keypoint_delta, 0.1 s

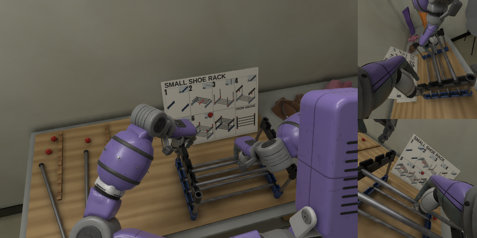R 226 772 454, -1 100 0, -25 0 97, 1, tips 15 35 124, 16 57 126, 7 45 63, -10 38 58. L 36 698 453, 0 100 0, -82 0 -58, 11, tips 15 -28 124, 15 -66 126, 7 -43 74, -10 -40 66. Base. Camera 982, 2 77 63, 100 -3 0

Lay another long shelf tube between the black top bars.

R500500500499500504501500496t500499500i500501500m500500500r500500501 L500500500496500497504500503t500501500i499499500m500500500r500501499
